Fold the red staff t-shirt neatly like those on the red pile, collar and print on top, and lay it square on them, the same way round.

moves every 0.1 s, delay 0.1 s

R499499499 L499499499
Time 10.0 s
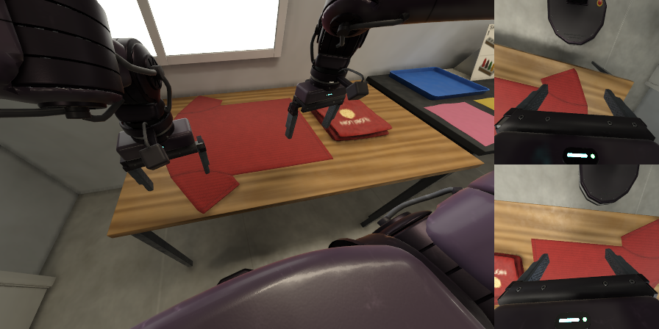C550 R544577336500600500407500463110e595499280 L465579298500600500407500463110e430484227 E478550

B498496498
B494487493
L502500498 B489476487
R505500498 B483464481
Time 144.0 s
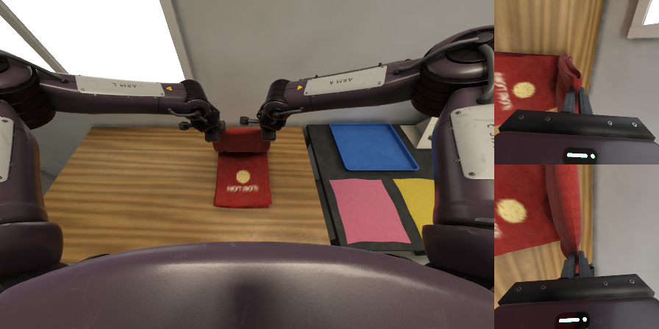C557 R521632369500584555498445584007e579535301 L471632367500584555498445584006e413538297 E500557

R501500498
hold
hold
hold
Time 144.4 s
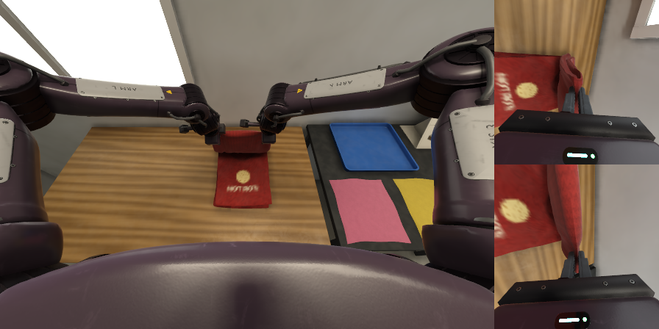C557 R521633367500584555498445584007e579535301 L471633366500584555498445584006e413539297 E500557

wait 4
R500500498
R500502496 L501502496
R500505493 L501505494
R501507491501499500500 L501508491501500500500
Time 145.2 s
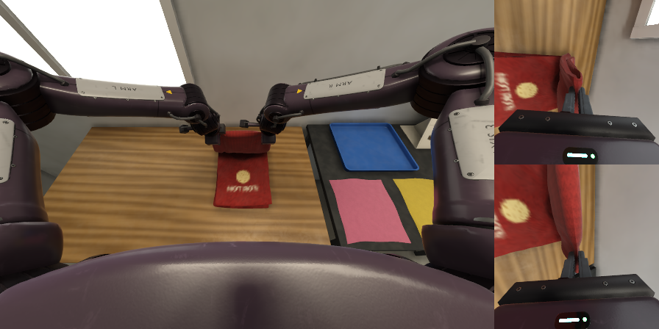C557 R521634367500584555498445584007e579536302 L471634366500584555498445584006e413539297 E500557

R501509489 L501509489e501503501
R501511487502500500500 L501511487502500499500e500505501
R501513485 L501512486e500506501
R501514485502500500500 L500513485502500500500
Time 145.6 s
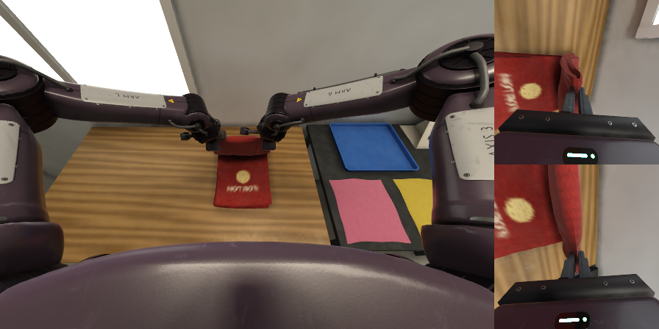C557 R521638363500583556497444583007e580538302 L472638362500583556498444583006e412540297 E500557

R501514485502500500500 L500514485
R501515484502500500500 L501516484502500500500
R500516483502500500500e501515502 L501516484503500500500
R500516483503500500500e504520501 L500516483503500500500e498514501
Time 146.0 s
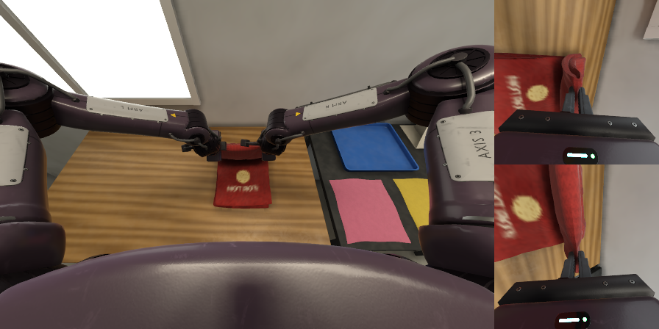C557 R522645356500582558497442582007e580541302 L472645355500582558498442582006e412544297 E500557

R501515483503500500500e503518501 L501515483e494520498
R501515484502500500500 L501514484502500500500e495519498
R501514485502500500500 L500514485503500500500
R500514485503500500500 L500515485503500500500e498515499
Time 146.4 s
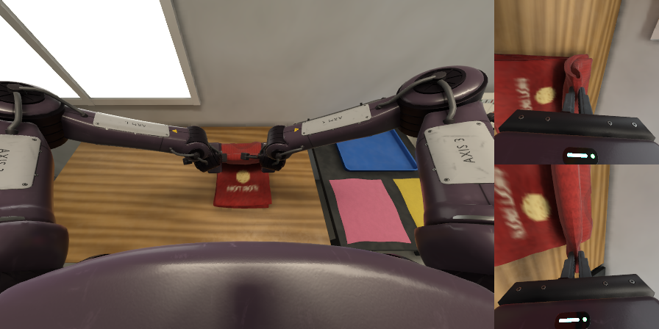C557 R522653349500580560498440580007e581548303 L472652349500580560498440580006e410551297 E500557

R500514485503500500500e501517500 L501515485503500500500e496519497
R501515485503500500500e506522498 L501514485503500500500e498516498
R501515485503500500500e503519498 L501514485503500500500e501512500
R501515485503500500500 L501514485503500500500e499514498
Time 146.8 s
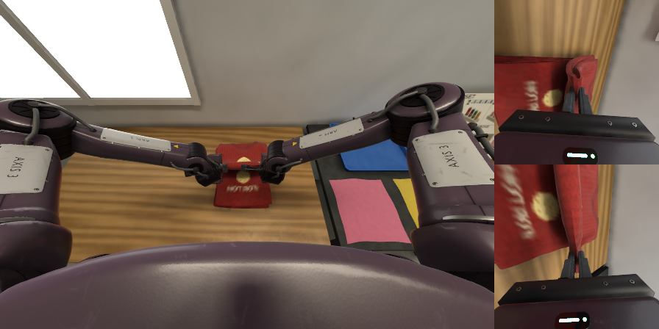C557 R522659343500577563498437577007e582555303 L472659342500577563498437577006e409558296 E500557

R500514485503500500500 L500515485503500500500e498515497
R500514485503500500500 L499515485503500500500
R500514485503500500500 L500514485503500499500
R500513486503500500500 L501513486503500499500
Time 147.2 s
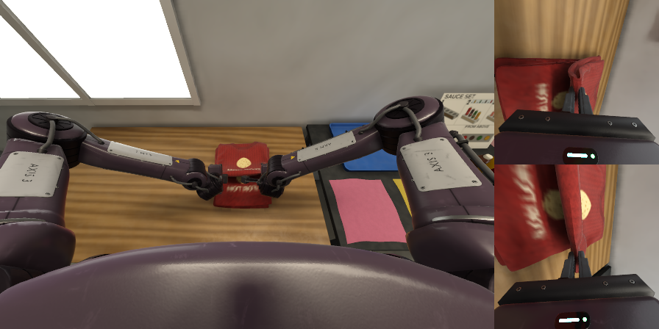C557 R522666337500575567498433575007e580561303 L472667336500575567498433575006e409563295 E500557

R501513487503500500500 L501512487504500500500
R501512488503500500500 L501512488
R501511488503499500500 L501511488503500500500
R500510488503500500500 L501511488503500500500
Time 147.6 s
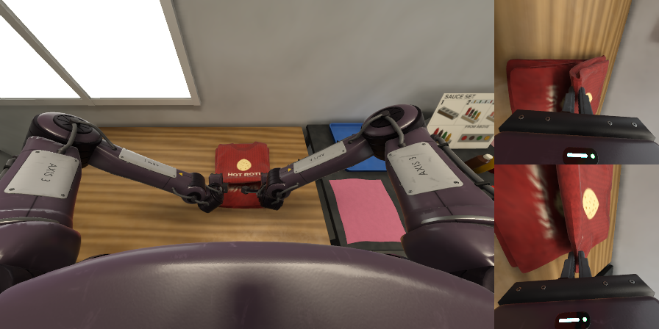C557 R522673332500572570498430572007e577566303 L472673331500572570498430572006e413566297 E500557

R500511488503500500500 L500511488503500500500
R501510489503500500500 L500510489503500500500
R501509490503500500500 L501509490
R500508491502500500500 L502508492502500500500e503512498
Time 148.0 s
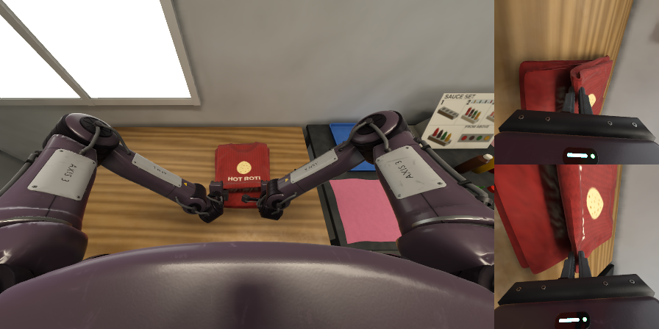C557 R522678327500569573498427569007e573570303 L472678326500569573498427569006e419568299 E500557

R500505494502500500500 L500506493502500500500e495512495
R500503496 L499502496e496508496
hold
hold
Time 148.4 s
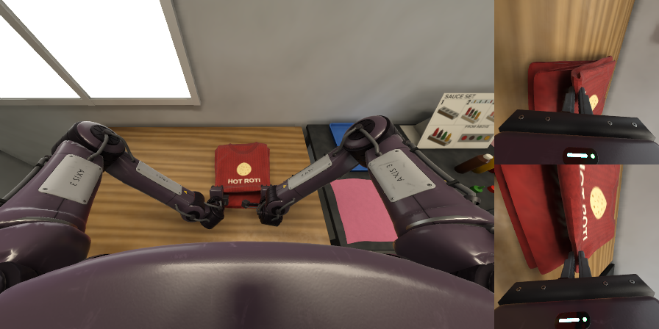C557 R522681325500567574498426567007e571572303 L472681324500567574498426567006e419572298 E500557

R501499499
hold
hold
hold
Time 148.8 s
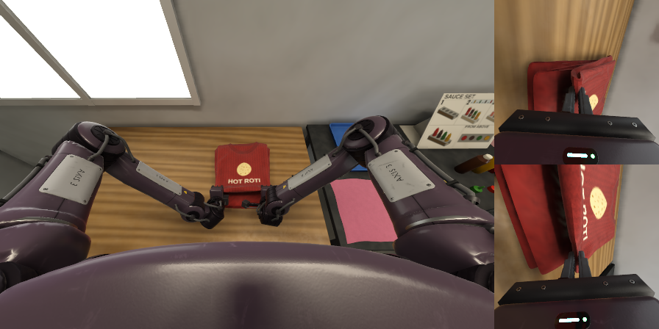C557 R522681325500567574498426567007e571572303 L473681324500567574498426567006e419572298 E500557

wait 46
R500500497 L500500497
R501502495 L500502495501500501500e497506497
R501503493500500501500 L500503493e495510495
R500503492 L500504492e495511494
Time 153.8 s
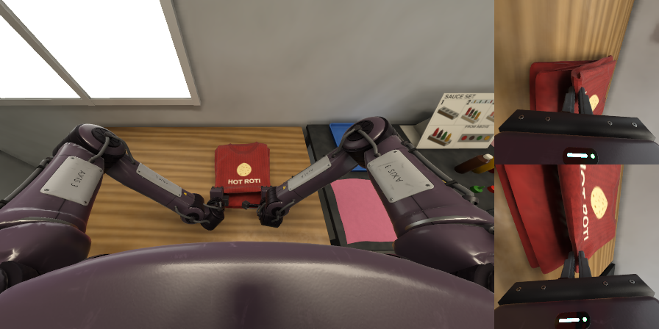C557 R522681324500567574498426567007e571573302 L472681323500567574498426567007e419573297 E500557

R500504491 L500505492e496511494
R500505490 L500505491e496512493
R500506490 L500505490500501500500e496513493
R500506490501501500500 L500505491e497513493
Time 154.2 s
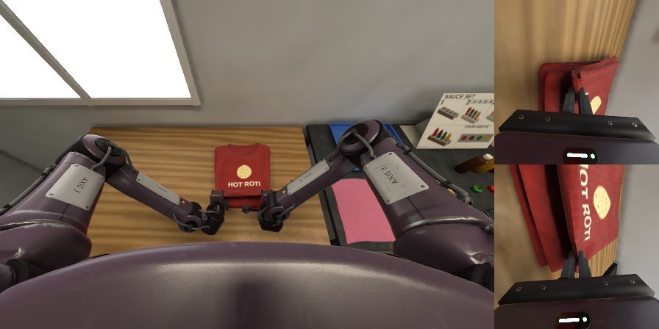C557 R522684320500567574499426567007e570575302 L472684319500567574498426567007e417579295 E500557

R500505490 L500505492501501501500e498513493
R500504490 L501505492e499512493
R501504492500500501500 L500504492e499509495
R501503493 L500502493e499507496
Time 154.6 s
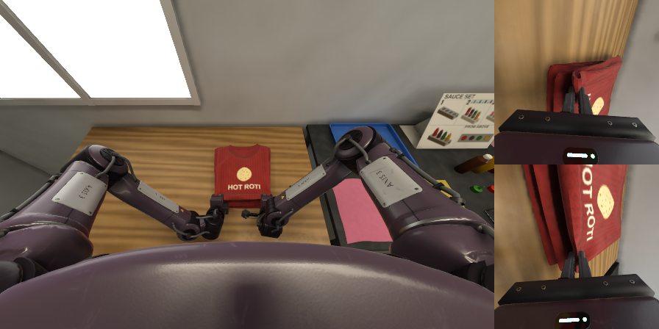C557 R522686316500567574499426567007e569578301 L472686316500567574500426567007e416584292 E500557

L500501496e499504497
R500500498
hold
hold
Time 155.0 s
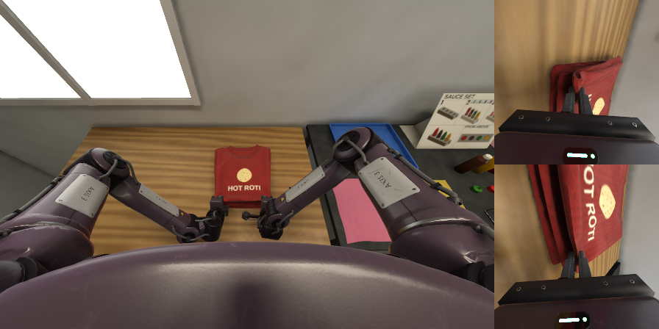C557 R522687315500567574500426567007e568579301 L472687315500567575500425567007e417586291 E500557

hold
R501499499500500500521 L501499499500500500521
hold
L500500498
hold
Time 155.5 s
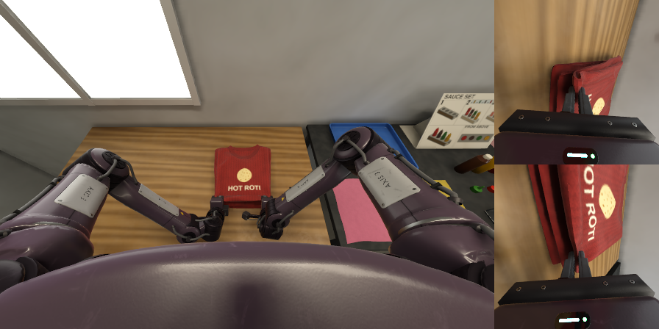C557 R523687315500567574500426567012e568579301 L472687315500567574500426567011e416586291 E500557

hold
R500500499
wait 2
R500499498 L501499498
R500498495 L501498495499500500500
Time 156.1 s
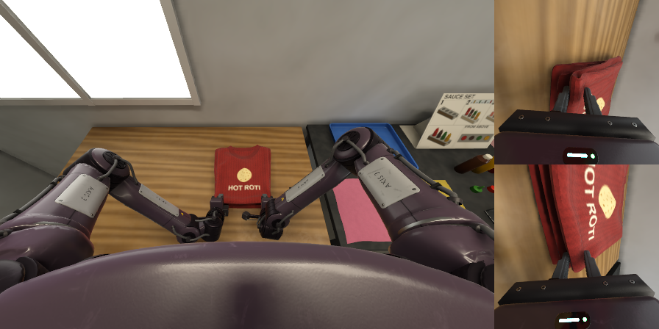C557 R523687315500567574500426567028e568579301 L472687315500567574500426567027e417586291 E500557

R501497493498500500500 L501497492498500500500e492502495
R501496491497500500500 L500496491498500500500e489503493
R501495489497501500500 L500495489497500500500e488501493
R500494488497501500500 L500494488496500500500e488499493
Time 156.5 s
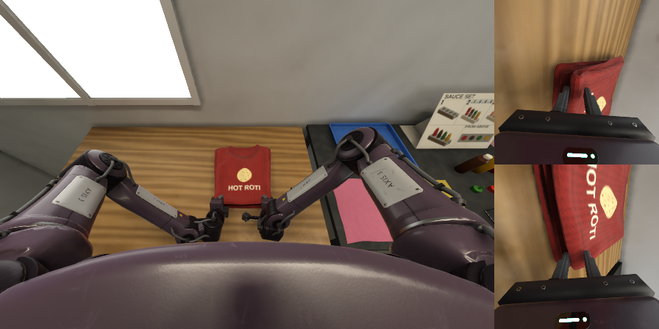C557 R523686313500569572500428569028e570579301 L472686313500569573500427569028e414586290 E500557

R501493488496500500500 L501493488496500500500
R500493488495500500500 L501493488496500500500
R501492490495500500500 L499492489495500500500
R502491490495500500500 L499490490494500500500
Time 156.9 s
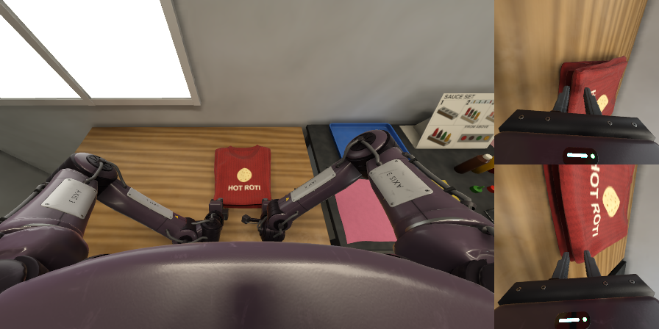C557 R522683308500573568500432573028e576580299 L473684308500573568500432573028e410585288 E500557

R503489489494500500500 L497489489494500500500
R504487488493500500500 L495487488493500500500
R506485489492500500500 L494485489492500500500
R508484491492500500500e530502485 L493484490491500500500
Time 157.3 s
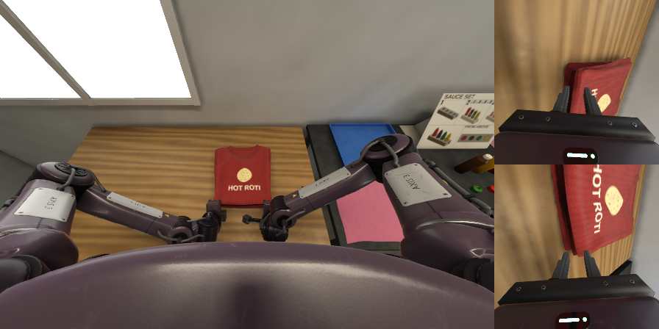C557 R524679303500580560500440580028e585580296 L471679303500580560500440580028e399584279 E500557

R509484492492500500500 L492484491492500500500
R509484494492500500500 L490484494492500500500e481505464
R510484497492500500500 L490484497492500500500
R513484500492500500500 L487484499492500500500
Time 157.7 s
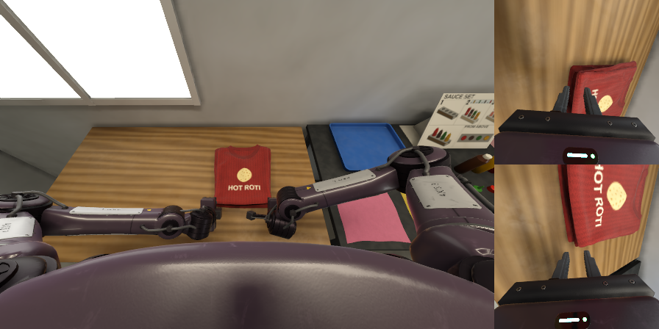C557 R527671300500587550500450587028e597581290 L468671300500587549500451587028e387586263 E500557

R516483500492500500500 L485483500492500500500
R519482500492500500500 L482482501492500500500
R521481501492500500500 L481481501492500501500
R523481501492501500500 L480481502492500501500
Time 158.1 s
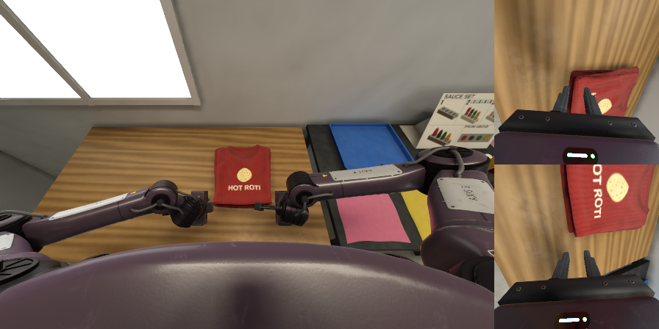C557 R534664300500592538500462592028e606575286 L461664300501592539500461592028e385589254 E500557

R524481501492501500500 L480482503492500500500e495482511
R523482502493500500500 L481482503492500500500e493477512
R522484502494500499500 L482483503493500501500e493479509
R520486502494500499500 L484485502494499501500e494481507
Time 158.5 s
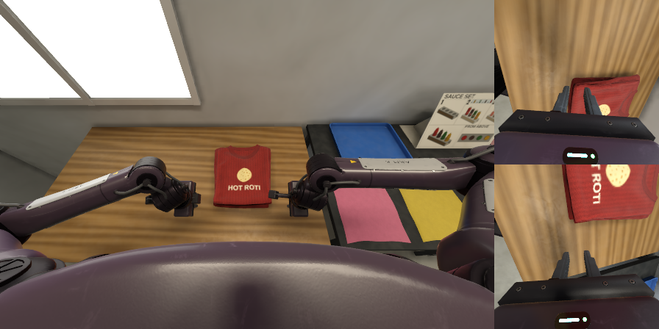C557 R544655301500596527500473596028e616566279 L451655301500596527500473596028e382581257 E500557

R515489502495500500500 L487489502496499500500e495483503
R508494501 L493495501498500500500
L499499499
hold
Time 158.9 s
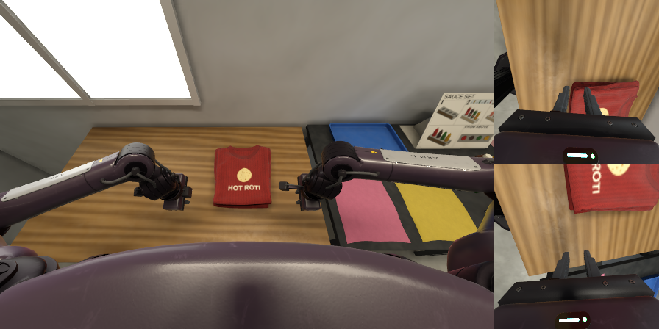C557 R551651302500598520500480598028e620562274 L446651302500598521500479598028e380575258 E500557

hold
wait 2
R500500499
L500500500
hold
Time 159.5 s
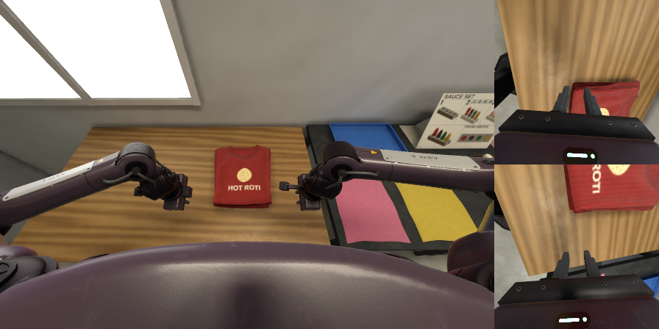C557 R551651303500598521500479598028e620562274 L446651302500598521500479598028e380575258 E500557

R500500499
L501499499
R500500500500500500472 L501499499500500500472
R500501506501500500500 L500500506501500500500
R499502514 L500502514e502497509
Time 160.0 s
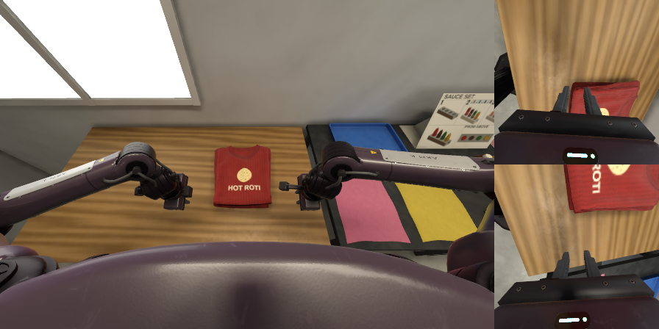C557 R551651303500598520500480598028e620562274 L446651303500598521500479598028e380575259 E500557

R499504521502500500500 L501504522502500500500e503497512
R499505527502500500500 L501505528
R498506531503499500500 L500507531502500500500
R498507534503499500500 L501507534503500500500
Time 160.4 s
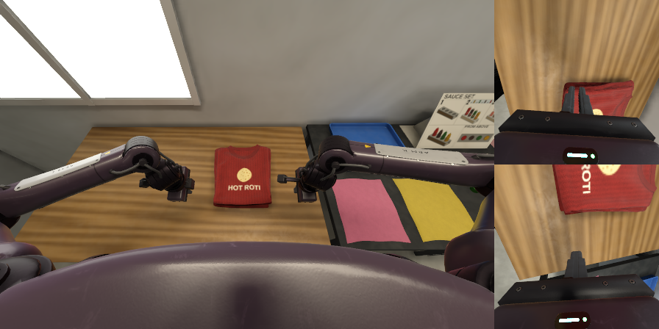C557 R550653312500597523500477597000e618563277 L446653312500597523500477597001e382575263 E500557

R498508537503500500500 L501508536504500500500
R498509538504500500500 L501508538504500500500
R498510539504500500500 L500509540504500500500
R498510540504500501500 L501510540504501500500
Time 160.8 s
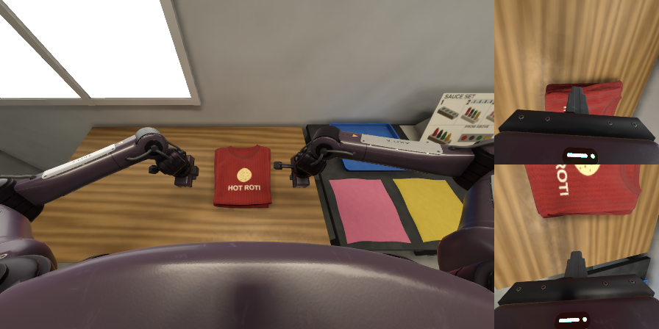C557 R549657329500596527500473596000e613565282 L447657329500596527500473596000e387578268 E500557

R498511539504500501500 L501511539504500500500
R498511538504500500500 L501511538504500500500
R498511536504500500500 L501511536504500500500
R497511534504500500500 L501511533504500500500
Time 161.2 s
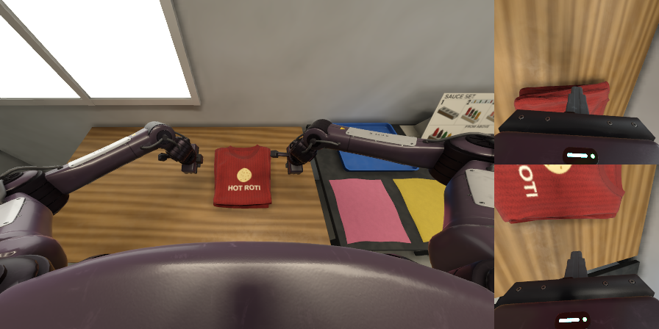C557 R548663347500595532500468595000e607567287 L447662347500595532500468595000e393582274 E500557

R498511530504500500500 L501511529504500500500
R498511525504500500500 L501511525504500500500
R498512521503500500500 L501511520503500500500
R498512520503500500500 L501512518503500500500
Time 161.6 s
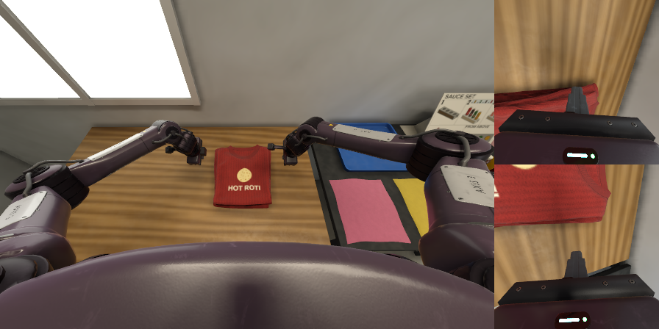C557 R547668361500593537500463593000e600571291 L447668361500593537500463593000e399584279 E500557

R498513519503500500500 L501513517503500500500
R498514518503500500500 L501515517503500500500
R498515517503500500500 L501515516503500500500
R499515517503500500500 L501515515503500500500
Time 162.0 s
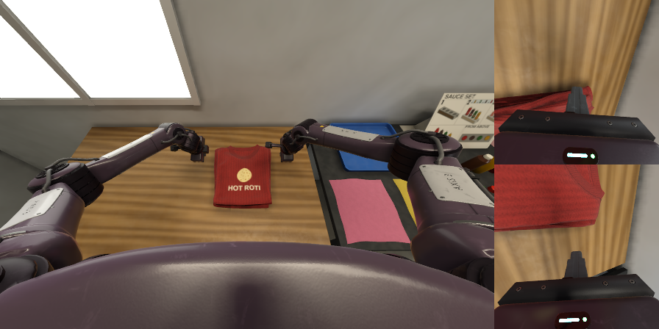C557 R546675370500591541500459591000e593574294 L448674369500592540500460592000e405587282 E500557

R499516516503500500500 L501515514504500500500
R498516514503500500500 L502516512
R498514512503500500500 L501515511502500500500
R498513510 L501513509503500500500
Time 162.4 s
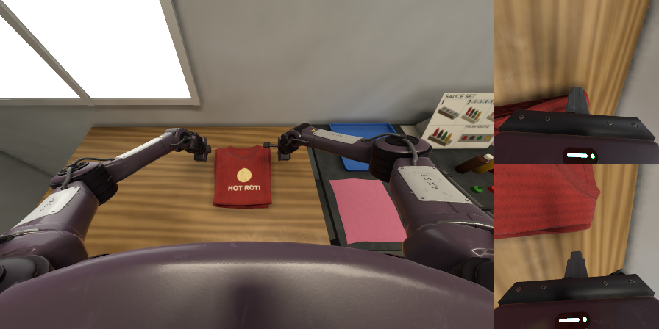C557 R545682378500590544500456590000e585579296 L448682376500590544500456590000e411590285 E500557

R499511508502500500500 L501512506
R499510505502500500500 L501510505502500500500
R500506502 L501505502
hold
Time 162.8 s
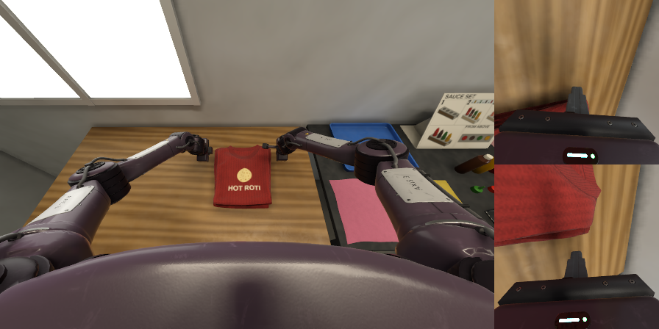C557 R545688382500589547500453589000e579583296 L448688380500589547500453589000e416592286 E500557

hold
hold
hold
hold
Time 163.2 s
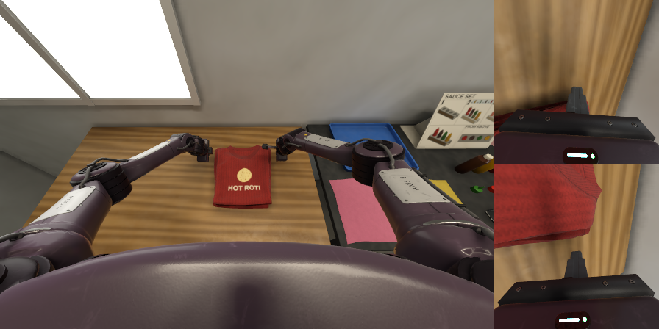C557 R545689382500588547500453588000e578583296 L448689380500588547500453588000e416592286 E500557

R501498499
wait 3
R498502499 L502502499
R496506499 L503505500
R493508499501500501500 L505508501
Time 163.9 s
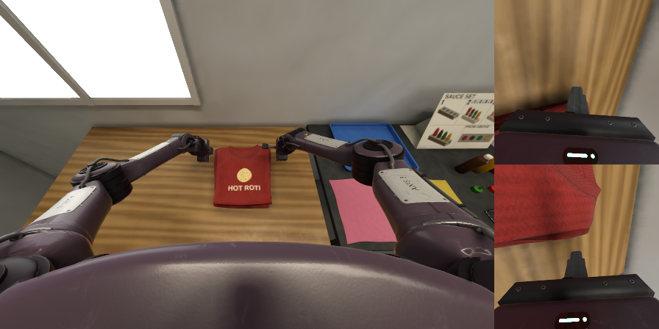C557 R544689383500588547500453588000e577584297 L449689381500588547500453588000e417593287 E500557

R493508500 L506508501
R492506500 L507506500
R492504499 L506504500
R492502498 L506502499
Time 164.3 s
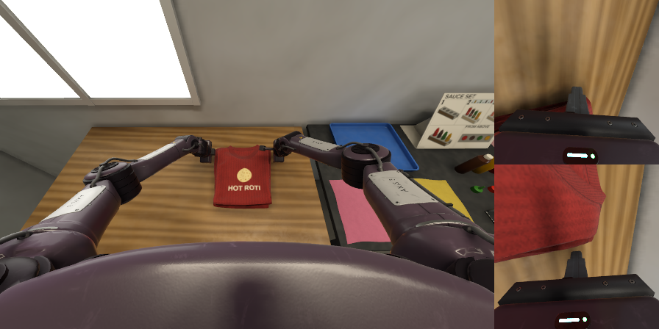C558 R541693383500588547500453588000e572587296 L451693382500588547500453588000e422594288 E500557

R493500498 L507500498
R493498498 L508499498
R493498498 L508498498
R493498499 L508498498
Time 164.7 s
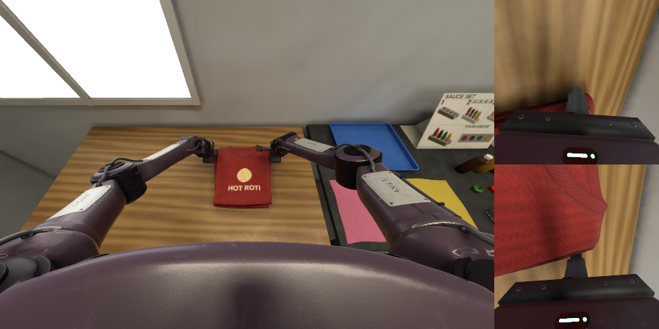C557 R538694383500588547500453588000e569588296 L454694382500588547500453588000e425595288 E500557

R493498498 L508499498
R493498498 L508499499
R494498498 L507498499
R495498498 L507497498
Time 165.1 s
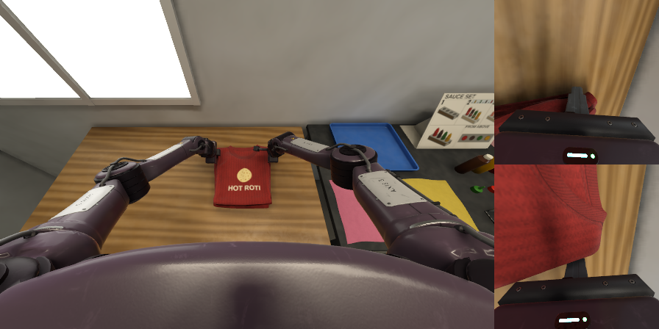C557 R534694383500588548500452588000e566588296 L458694382500588547500453588000e427595289 E500557

R492496498 L509496499
R490494498500499501500 L511494499
R487493498 L513492498
R486492497 L514491498
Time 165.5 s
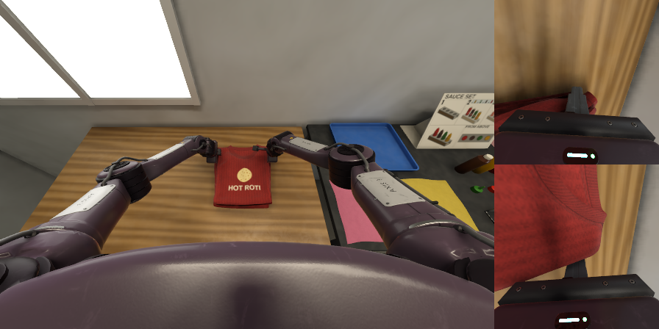C558 R534693383502588547500453588000e565588297 L458693382498588547500453588000e427595289 E500557

R486491497 L514491498
R488491497 L512491498
R491492496 L509492498
R498493496 L503492498
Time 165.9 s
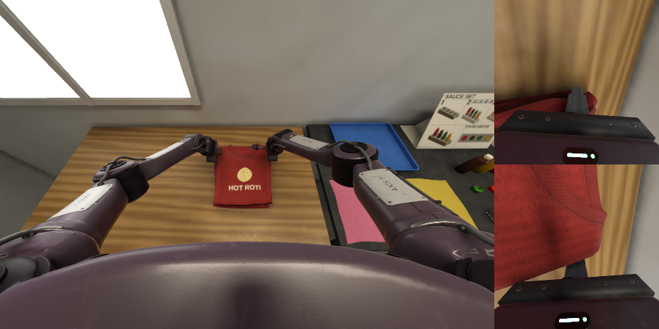C558 R534691384503588548500452588000e567586297 L458691382497588547500453588000e425594289 E500557

R504493496 L496492498
R510492496 L489492498
R515492496 L486491497500500499500
R514489494499500500500 L488488495
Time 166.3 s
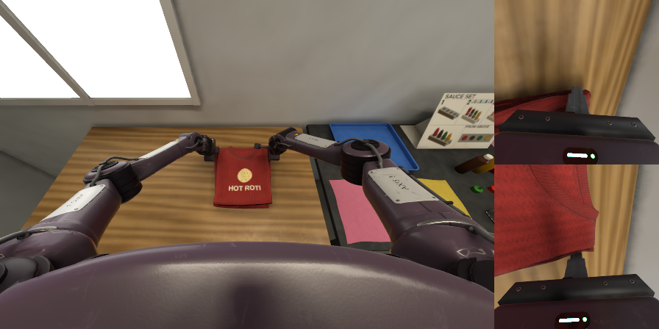C557 R536688383500588548500452588000e573584297 L456688381500588547500453588000e421593288 E500557

R513485491498500500500 L489485491499500500500
R512480487498500500500 L489480486497500500500
R512477481497500500500 L490476482496500500500
R511475479496500500500 L491475479496500500500
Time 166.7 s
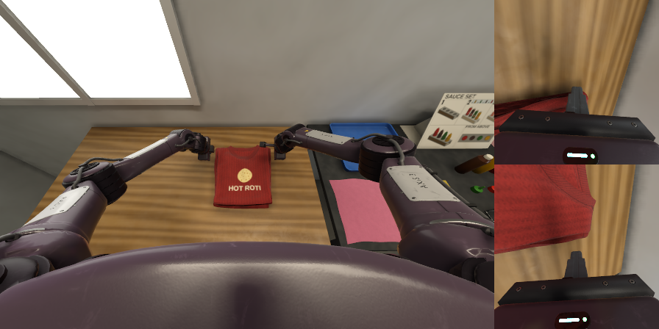C558 R542682379500589546500454589000e583579297 L451682378500589545500455589000e413591285 E500557

R510475479495500500500 L492475479496500500500e483488496
R508477480495500500500 L493477480495500500500
R507480483496500500500 L495480483496500500500
R504488489 L497488490
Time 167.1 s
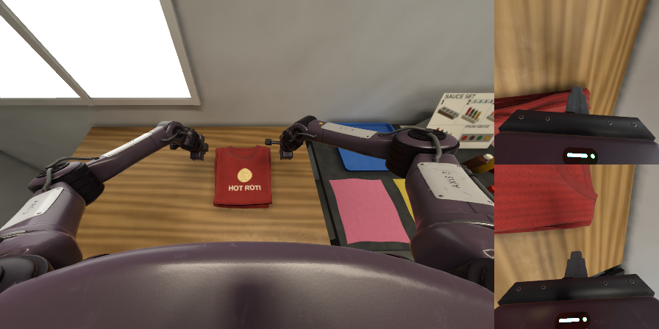C557 R546671371500592540500460592000e593572295 L447671369500592539500461592000e403586282 E500557

L499496496499500500500
hold
hold
hold
